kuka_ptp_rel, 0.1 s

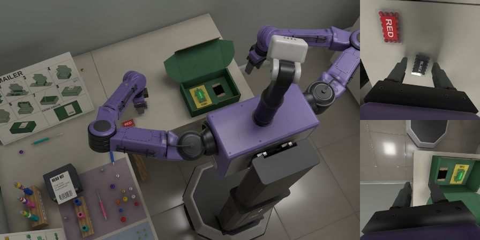R joints 93 68 87 134 -56 -98 81, 368 -180 954, 0 14 -99, -25 96 14, 45. L joints 108 67 48 111 -71 -76 -35, 446 327 827, 0 0 -100, 99 -13 0, 63. Torso joints 747. Base. Camera -304 433 2321, 37 -15 -91, -37 -93 0

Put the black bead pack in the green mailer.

R: PTP_REL {A1 0.02, A2 -0.04, A3 0.00, A4 0.01, A5 0.00, A6 -0.02, A7 0.06}
L: PTP_REL {A1 -0.30, A2 -0.09, A3 -0.16, A4 -0.17, A5 -0.35, A6 0.52, A7 -0.18}
